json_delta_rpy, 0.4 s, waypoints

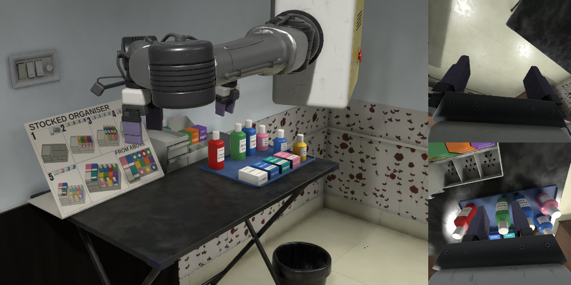R 406 -480 930, 13 -6 -99, -39 -92 0, 41. L 331 342 1109, 0 0 -100, 0 -100 0, 94. Base. Camera -176 1343 1467, 31 -89 -33, -95 -32 -1

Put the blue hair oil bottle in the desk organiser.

{"right": {"position": {"x": -90.0, "y": -24.4, "z": -1.6}, "rotation": {"roll": 0.1, "pitch": 0.2, "yaw": 0.0}}, "left": {"position": {"x": -0.1, "y": -0.1, "z": 0.0}}}
